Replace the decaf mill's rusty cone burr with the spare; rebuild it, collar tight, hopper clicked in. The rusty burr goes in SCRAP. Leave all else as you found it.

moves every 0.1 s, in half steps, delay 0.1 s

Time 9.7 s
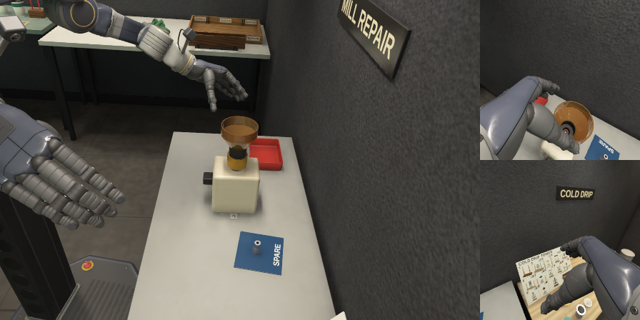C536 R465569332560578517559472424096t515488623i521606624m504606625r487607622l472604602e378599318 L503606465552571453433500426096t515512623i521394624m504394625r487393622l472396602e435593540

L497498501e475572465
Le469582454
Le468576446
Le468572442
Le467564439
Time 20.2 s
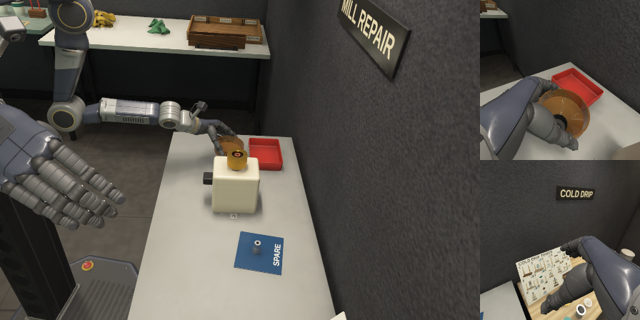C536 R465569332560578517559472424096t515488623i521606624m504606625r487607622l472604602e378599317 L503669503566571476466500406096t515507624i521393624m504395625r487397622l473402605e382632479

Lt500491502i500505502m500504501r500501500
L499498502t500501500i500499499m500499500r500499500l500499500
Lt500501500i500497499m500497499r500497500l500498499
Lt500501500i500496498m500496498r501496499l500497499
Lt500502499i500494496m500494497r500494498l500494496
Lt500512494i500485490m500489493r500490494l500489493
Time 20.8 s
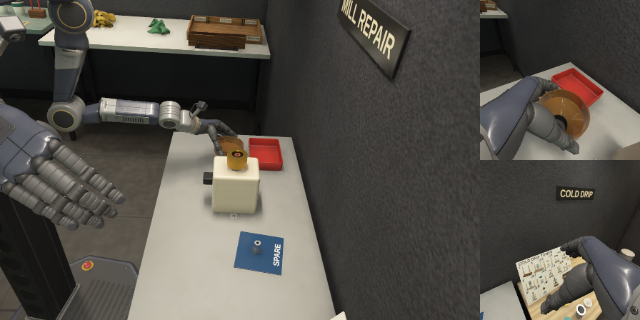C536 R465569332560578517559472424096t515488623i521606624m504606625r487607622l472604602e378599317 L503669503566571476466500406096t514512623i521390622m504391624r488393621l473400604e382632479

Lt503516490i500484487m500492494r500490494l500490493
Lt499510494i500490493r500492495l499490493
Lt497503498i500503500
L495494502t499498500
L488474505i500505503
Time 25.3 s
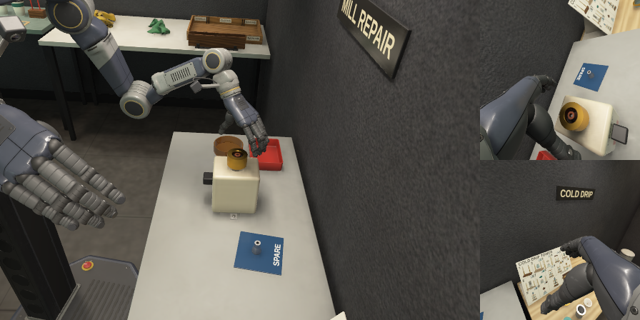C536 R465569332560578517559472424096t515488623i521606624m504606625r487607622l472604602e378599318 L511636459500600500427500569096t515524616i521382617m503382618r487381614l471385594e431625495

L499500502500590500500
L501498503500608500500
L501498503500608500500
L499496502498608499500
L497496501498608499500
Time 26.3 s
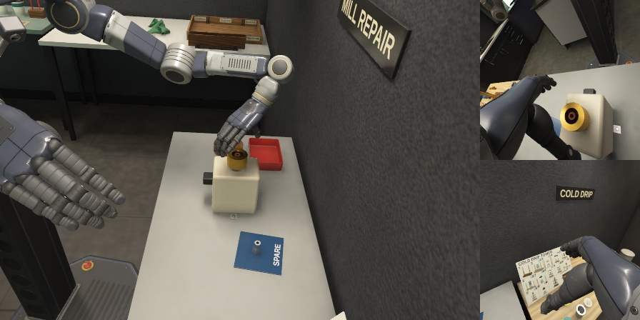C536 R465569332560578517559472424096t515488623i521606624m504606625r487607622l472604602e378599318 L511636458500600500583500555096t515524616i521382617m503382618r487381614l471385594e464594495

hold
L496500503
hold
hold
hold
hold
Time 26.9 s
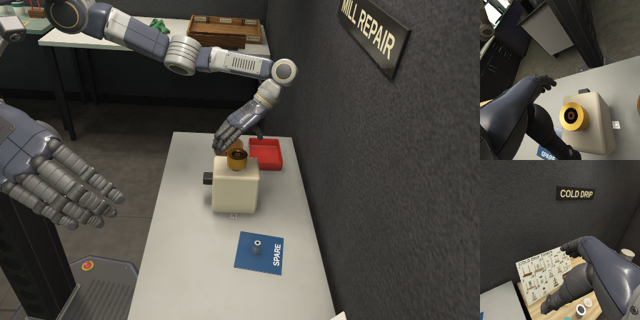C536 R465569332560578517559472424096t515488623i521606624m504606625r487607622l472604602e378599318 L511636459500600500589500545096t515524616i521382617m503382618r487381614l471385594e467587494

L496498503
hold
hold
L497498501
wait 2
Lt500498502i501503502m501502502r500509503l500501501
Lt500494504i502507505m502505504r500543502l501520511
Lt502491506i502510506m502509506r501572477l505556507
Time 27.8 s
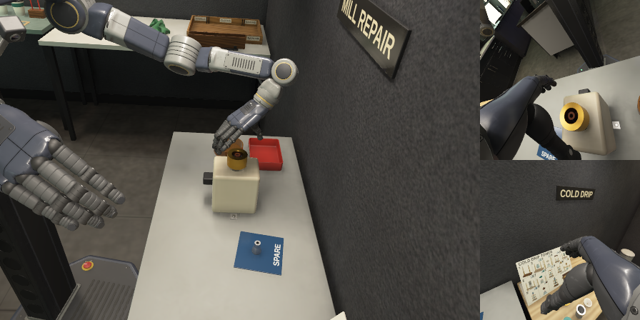C536 R465569332560578517559472424096t515488623i521606624m504606625r487607622l472604602e378599318 L511636459500600500589500545096t515523617i522384618m504383619r487388617l472386595e467587494

Lt501491505i502509505m502510506r502561456l507571479
Lt500493503r501531457l505549457
Lr501507474l502518463
Lr501501493l500502483
Lt499500500r501500498l500500494
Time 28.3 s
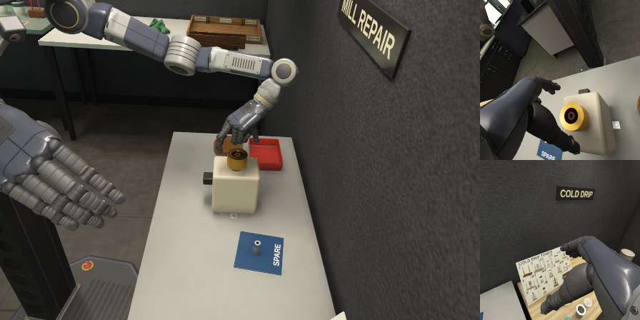C536 R465569332560578517559472424096t515488623i521606624m504606625r487607622l472604602e378599318 L511636459500600500589500545096t516512623i524394624m506394625r490460569l478461564e467587494

Lr500500498l500499497
Lr500500497l501499498
hold
hold
hold
L496516503t500492501i500508501m500508500
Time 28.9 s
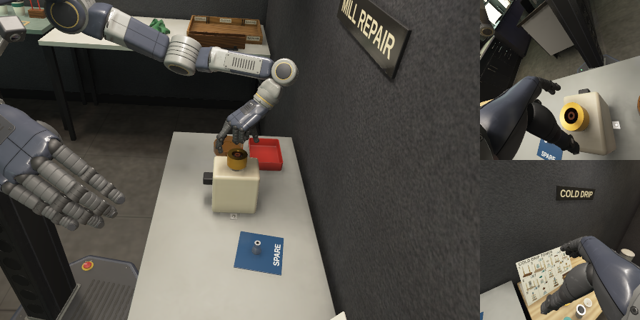C536 R465569332560578517559472424096t515488623i521606624m504606625r487607622l472604602e378599318 L511636459500600500589500545096t515512623i524394624m506394626r490460567l479461560e467587494

L496534503t500489501i500512501m500512500
L497542501t500493501i500506501
L499542502t500495500i500504500
L498540504t500494501i500503500r500500499
L496532503t501478501i499511501m500509500r500500497l500500498
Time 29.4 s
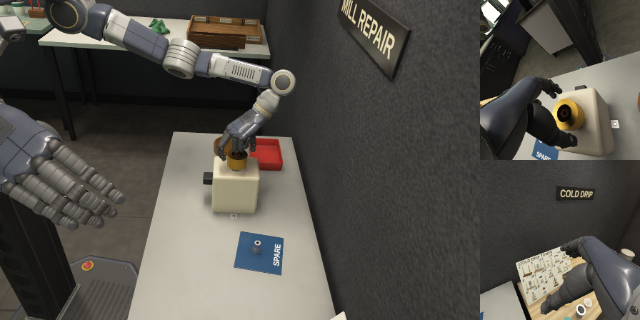C536 R465569332560578517559472424096t515488623i521606624m504606625r487607622l472604602e378599318 L511644459500600501589500546082t515502624i524404626m506405626r490460566l479461560e467589492

L496516503t500494501i500501500m500503500r500500499l500500499
Lt500506499i500497499m500498500r500500501l500500501
L497498501498500499500t499512499
Ll500500501
Lt500498499i500504500m500504499
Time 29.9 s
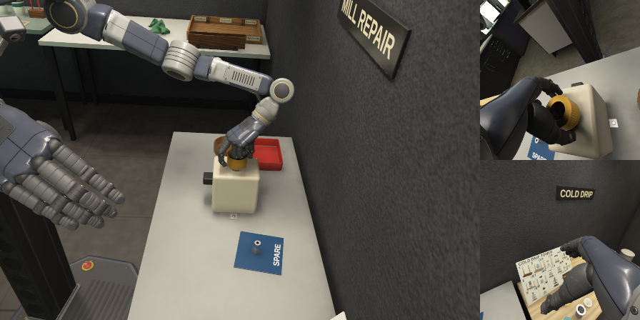C536 R465569332560578517559472424096t515488623i521606624m504606625r487607622l472604602e378599318 L511649459500600500589500545076t515498625i524407625m506407626r490460566l479461560e466590491

Lt500497500i500506501m500505500
Lt500497500i500506500m500505500
Lt500495500i500505500m500505500
Lt500496500i500504500m500505500
Lt500496500i500505500m500505500
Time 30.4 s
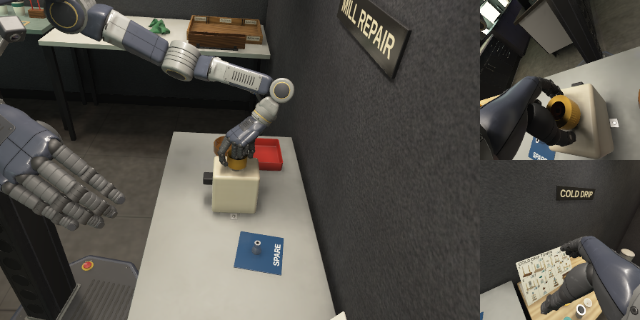C536 R465569332560578517559472424096t515488623i521606624m504606625r487607622l472604602e378599318 L511649459500600500589500545068t515496625i524414625m506413625r490460566l478461560e466590491

Lt500496500i500505500m500505500
Lt500496500i500505500m500505500
Lt500496500i500505500m500505500
Lt500496500i500499500m500499500
Lt500491499i500504499m500505499r500500499l500500499
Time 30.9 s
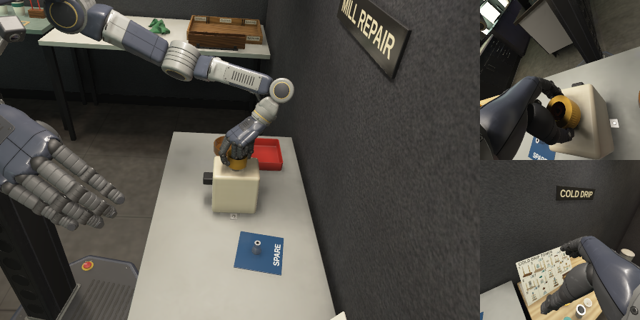C536 R465569332560578517559472424096t515488623i521606624m504606625r487607622l472604602e378599318 L511649459500600500589500545056t515489625i524419626m506418625r490460566l478461560e466590491

Lt502468494i499516498m499516496r500500497l501500498
Lt505450483i498527494m499526491l501500497
Lt506445478i497530492m499529489r500500497
Lt506444476i497532491m499531489r500500497l501500497
Lr500500497
Lt506444475r500500497l500500498
Lr500500497l500500498
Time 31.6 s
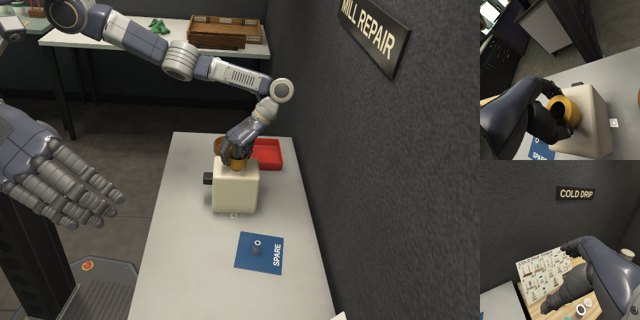C536 R465569332560578517559472424096t515488623i521606624m504606625r487607622l472604602e378599318 L511649459500600500589500545050t515486625i525421625m505421625r490460561l479461555e466590491

hold
L497498501500498500500i496532491m501531488r500499498l500499498
L497498501500484500500
L497498501500470500500
L496498503500464500500r499499499l500499499e486520533
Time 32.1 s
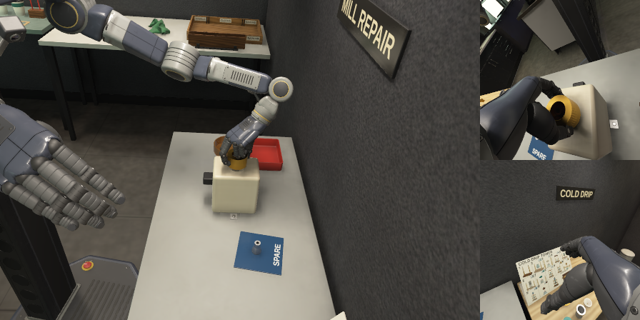C536 R465569332560578517559472424096t515488623i521606624m504606625r487607622l472604602e378599318 L511649459500600500585500552051t515486625i524421625m507420625r490459558l479460552e466591492

L496498503498460499500
L496498503498450499500
L499500502500436500500r500499499l500499499
L499500502500418500500
L498500504500402500500
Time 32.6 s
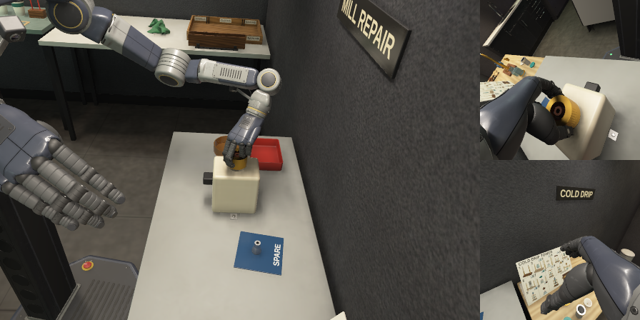C536 R465569332560578517559472424096t515488623i521606624m504606625r487607622l472604602e378599318 L511649459500600501542499591051t514486625i524421625m508420625r490458556l478458551e454604505

L498500504500396500500e419570534
L498500504500396500500
L498500504500398500500
L498500504500396500500
L498500504500396500500
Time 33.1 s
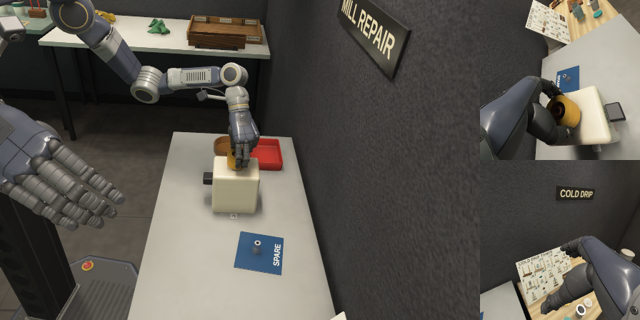C536 R465569332560578517559472424096t515488623i521606624m504606625r487607622l472604602e378599317 L511648459500600500449500586051t514486625i524421625m508420625r490458556l478458551e432622507

L498500504500396500500
L498500504500396500500
L496500503500398500500
L496500503502398501500
L498500504502396501500
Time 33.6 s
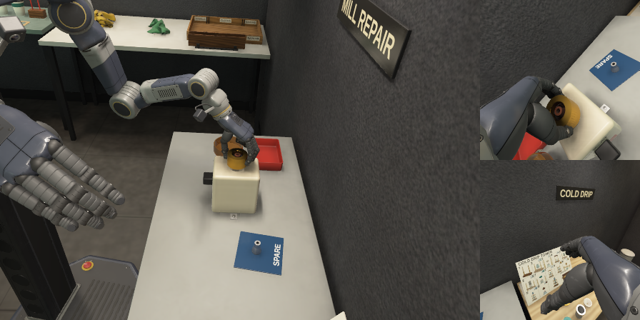C536 R465569332560578517559472424096t515488623i521606624m504606625r487607622l472604602e378599317 L511648458500600500401500516050t514486625i524421625m508420625r490458556l478458551e423628499

L498498504502396501500t508444475r500499499e545484471
L496498503502396501500
L498498504500396500500
L496496503500400500500
L496494503501420498500
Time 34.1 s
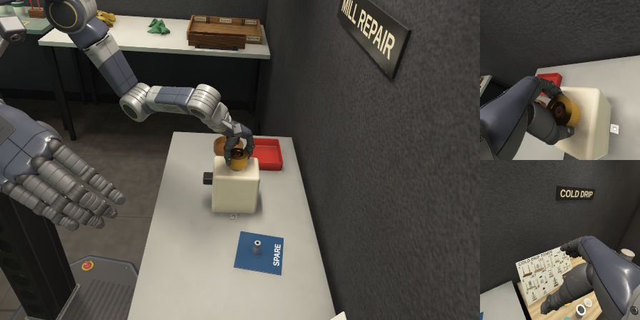C536 R465569332560578517559472424096t515488623i521606624m504606625r487607622l472604602e378599318 L511648459500600500438499422051t517486625i524421625m508421625r490457555l478458551e437623486

L497494501500444500500
L496494503500454500500
L498494504500456500500
L499492502501458498500e510486444
L499492502501460498500e492492420
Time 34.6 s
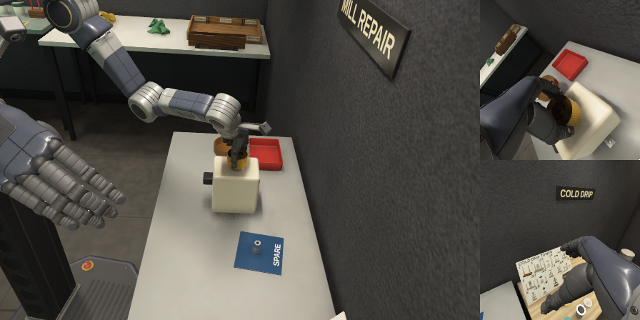C536 R465569332560578517559472424096t515488623i521606624m504606625r487607622l472604602e378599318 L511648459500600500481500402051t516487625i524422625m508421625r490457555l478458551e444618475

L499492502500462500500e490486417
L498492504500462500500e498476428
L498492504501462498500e504470437
L498492504501460498500e510462443
L498492504501446498500e522444437
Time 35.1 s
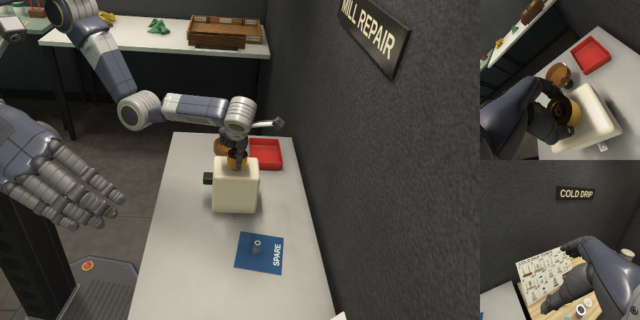C536 R465569332560578517559472424096t515488623i521606624m504606625r487607622l472604602e378599317 L511648459500600500513500401051t516487625i524421625m508421625r490457555l478458551e442614459

L498492504500430500500e537422438
L498492504500424500500e549410455
L498490504502426501500e554410482
L496490503502440501500e547428499
L496488503500468500500e527462504
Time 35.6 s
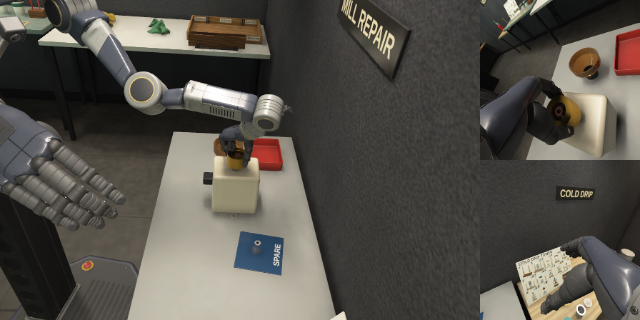C536 R465569332560578517559472424096t515488623i521606624m504606625r487607622l472604602e378599317 L511648459499600500573500431051t516487625i524421625m508421625r490457555l478458551e454592447

Le512486504
hold
hold
L496494503t503463489i498520496m498519494
L496498503t500493500i500503500m500504500
Lt500501500i500499500m501499500
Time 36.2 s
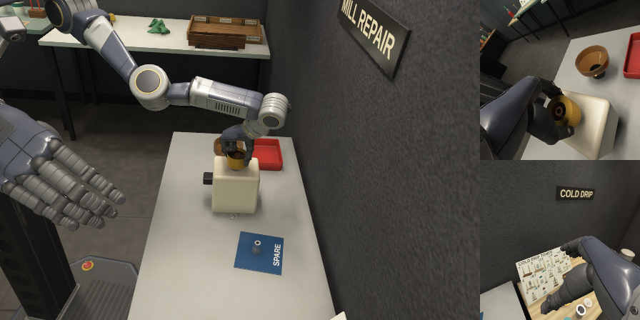C536 R465569332560578517559472424096t515488623i521606624m504606625r487607622l472604602e378599317 L511648459500600500575500434051t516487625i524421625m507421625r490457555l478458551e455591447

Lt500502500i500498500m501498500
L499500502500500500500t500502500i500497500m500497500
L499502502500504500500t500505499i499494500m500495500r500501501l500501501
L496500503500530500500t500512499i499486500m499486499r500501502l501503503
L496500503500558500500t499508499i499490499m499489499r500500505l500501503
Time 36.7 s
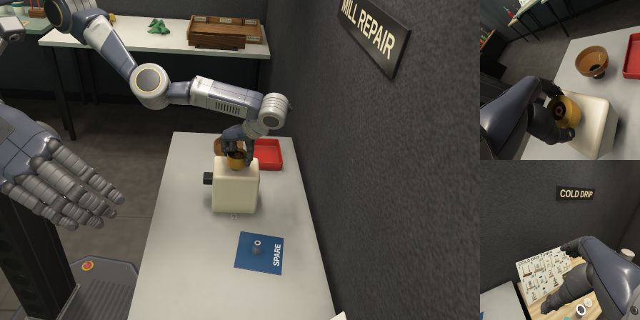C536 R465569332560578517559472424096t515488623i521606624m504606625r487607622l472604602e378599317 L511648459500600500575500433060t516491625i524416626m507416626r490457556l478458551e455591447

L495500502500582500500t499502500i500497500m499496500r500501504l501501505
L496498503500596500500i500503500m500504500r500502507
L496498503500602500500t500497500m500504500r500501505e411576499
L496498503500604500500t500498500i500502500r500500504l500500502
L498498504500604500500r500500502
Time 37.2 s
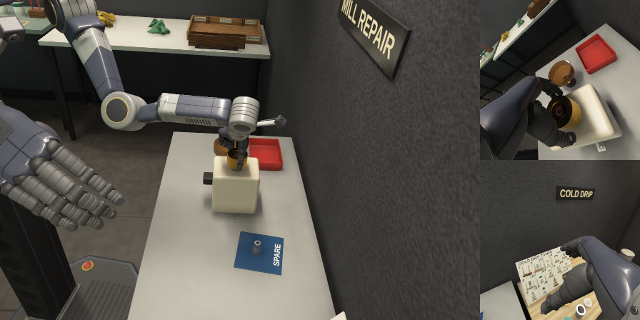C536 R464569332560578517559472424096t515488623i521606624m504606625r487607622l472604602e378599318 L511648459500600500498500400072t515497624i524410626m507410625r490460564l479460557e431612444

L499498502500602500500l500500502
L499498502500602500500
L498498504500604500500
L498498504500602500500l500501501
L498498504498602499500
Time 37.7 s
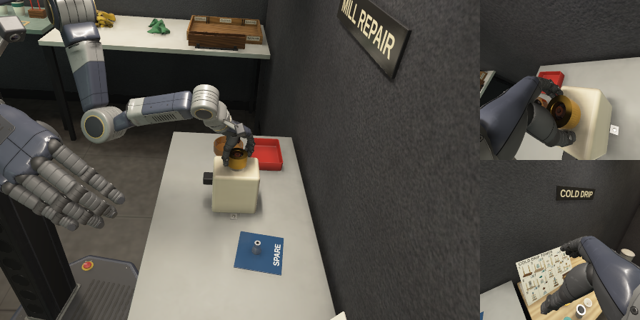C536 R465569332560578517559472424096t515488623i521606624m504606625r487607622l472604602e378599318 L511648458499600500422500438071t515496624i524410626m507410625r490460566l478460559e418625455

L498498504498604499500
L498498504500602500500
L498498504500602500500e530496512
L498498504498604499500
L499498502497604501500
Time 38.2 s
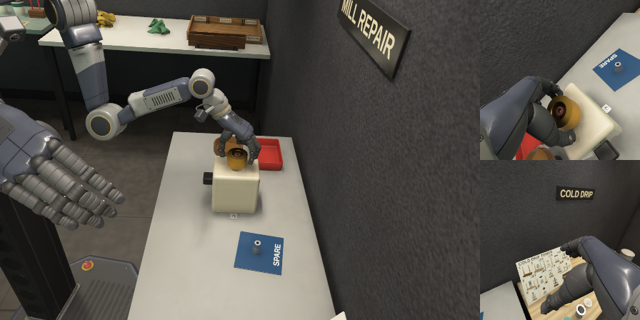C536 R465569332560578517559472424096t515488623i521606624m504606625r487607622l472604602e378599318 L511647459500600501404499529071t515496624i524410626m507410625r490460566l478461560e417629465

L499498502499604502500
L499496502498604499500
L498496504498604499500
L498498504500604500500
L498498504500602500500e581444520
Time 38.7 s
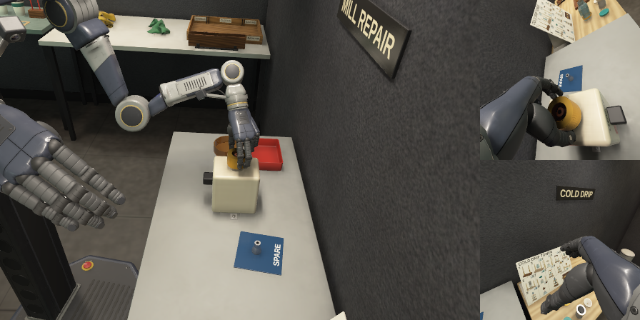C536 R465569332560578517559472424096t515488623i521606624m504606625r487607622l472604602e378599318 L511647459500600500480500598071t515496624i524410626m507410625r490460566l478461560e442618471

L498496504500602500500
L500496500498600499500
L499498502498582499500e554452544
L497498501500562500500e539462553
L496500504500552500500e534462544
